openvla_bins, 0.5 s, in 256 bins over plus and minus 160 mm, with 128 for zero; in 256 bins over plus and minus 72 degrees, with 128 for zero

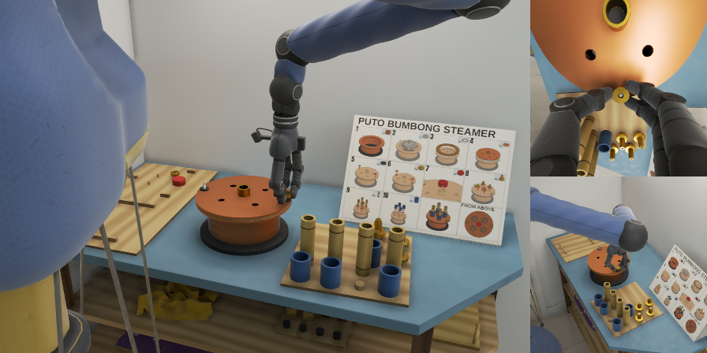R 49 41 1305, 0 92 40, 40 -37 84, 18, tips 0 -20 176, 15 20 178, -15 21 178. Base. Camera 696, 0 -92 -40

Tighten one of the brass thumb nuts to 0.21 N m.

129 126 127 127 100 115 49 128 119 130 128 137 129 128 136 129 128 128 128
